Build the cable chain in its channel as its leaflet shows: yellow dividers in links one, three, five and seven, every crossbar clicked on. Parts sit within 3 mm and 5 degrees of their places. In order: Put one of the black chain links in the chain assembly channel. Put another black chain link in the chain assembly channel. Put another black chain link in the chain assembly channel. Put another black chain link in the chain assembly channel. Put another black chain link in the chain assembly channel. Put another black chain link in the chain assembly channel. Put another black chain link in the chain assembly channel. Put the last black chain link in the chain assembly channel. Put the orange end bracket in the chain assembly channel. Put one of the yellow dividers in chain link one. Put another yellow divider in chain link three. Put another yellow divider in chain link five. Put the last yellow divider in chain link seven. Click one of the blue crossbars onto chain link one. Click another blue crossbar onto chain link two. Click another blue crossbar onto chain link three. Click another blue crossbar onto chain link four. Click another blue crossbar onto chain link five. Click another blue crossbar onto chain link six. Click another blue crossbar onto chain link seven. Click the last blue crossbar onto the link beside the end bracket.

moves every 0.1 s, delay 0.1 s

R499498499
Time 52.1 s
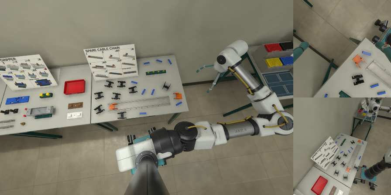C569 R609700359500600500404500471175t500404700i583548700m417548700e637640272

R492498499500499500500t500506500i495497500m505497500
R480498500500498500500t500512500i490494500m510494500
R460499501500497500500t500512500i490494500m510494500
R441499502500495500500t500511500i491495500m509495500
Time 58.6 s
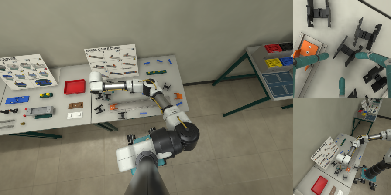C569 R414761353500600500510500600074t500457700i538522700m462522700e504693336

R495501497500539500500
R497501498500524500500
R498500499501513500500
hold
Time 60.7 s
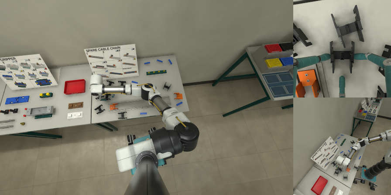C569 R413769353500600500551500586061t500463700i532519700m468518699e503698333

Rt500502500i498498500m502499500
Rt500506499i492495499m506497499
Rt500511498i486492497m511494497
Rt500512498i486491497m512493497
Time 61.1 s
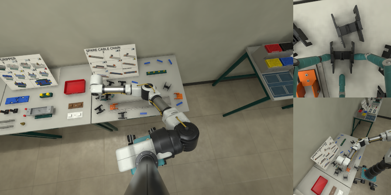C569 R413769353500600500551500586055t500464699i530519700m474515699e503698333

Rt500513497i486487496m510494497
Ri488484497m505497499
R499496499t500512498
R499487499i489483496
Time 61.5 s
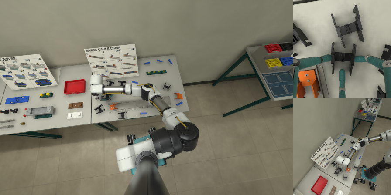C569 R413769353500600500551500586044t500467699i528522699m486508696e503698333

R502474497
R513462489500497500500t500510499i491484497m498501501
R528457480500495500500t500510498i493485497m497502501e529495517
R545465468500492500500t500509498m497502501e547498521
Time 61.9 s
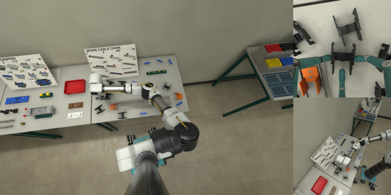C569 R415762351500600500550500587045t500466699i528520700m485509696e507696336

R558478460500491500500i493486497e559495525
R563492456500491499500t500511498i489485497m501499500e562489525
R560502458499492499500t500513498i488484496m503498499e557492519
R546511467499493498500i487484496e542498510
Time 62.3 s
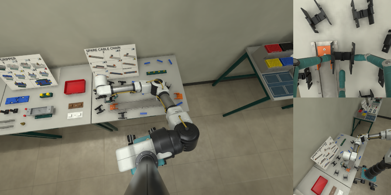C569 R432755340499600501542499591047t500466699i530519700m483510697e525694343

R531516476e528505503
R516514486499497499500
Ri488484496
hold
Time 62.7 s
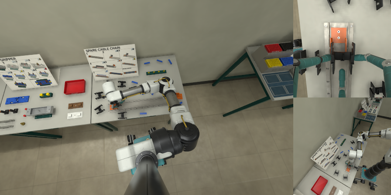C569 R441759333500600500537500593045t500466699i530519700m485508696e532696344

hold
Rt500511498i489484497m499501501
hold
R500500498
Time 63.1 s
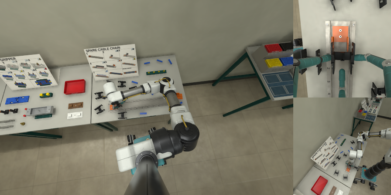C569 R442759333500600500537500593046t500466699i530519700m485509697e532696344

R502501495
R505501493500500499500i489485496
R505501493
Rt500510498i490485497m499500500
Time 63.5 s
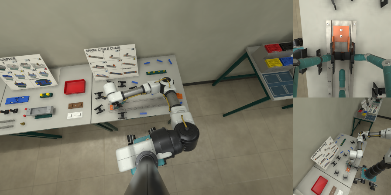C569 R443760332500600500537500593046t500466699i531519700m484509697e533696344

R501501497
R500502499
R499506499t500512498i487484496m502499499
R499509499
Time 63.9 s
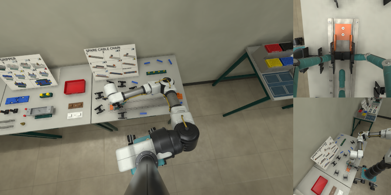C569 R443760331501600500536500593047t500466699i531519700m484509697e533697343

R499513499
R500515499
R500515499
R500513499
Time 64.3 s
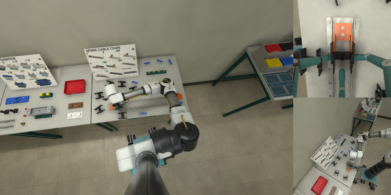C569 R443765331501600500537500593045t500466699i531519700m485508696e533699342

R500510498
R500507498
hold
Rt500511498i488484496m499501500
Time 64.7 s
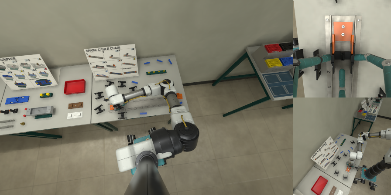C569 R444768331501600500537500593045t500466699i531519700m485508696e534700342

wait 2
Rt500506499i494492498
Rt500501500i500500501m501499500
Rt500499500i501500500m499500500
Rt500498500i501500500
Rt500497500i502500500m498501500
Rt500497500i502500500m497502500
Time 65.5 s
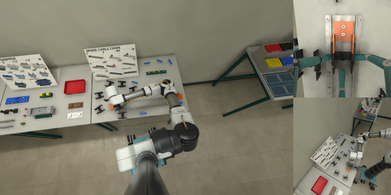C569 R444768331501600500537500593050t500463699i533521700m483509696e534700342

Rt500492500i507503500m487508502
R499499499i507503499m482511502
Rt500497500i504501499m485509502
Ri499499500m492505501
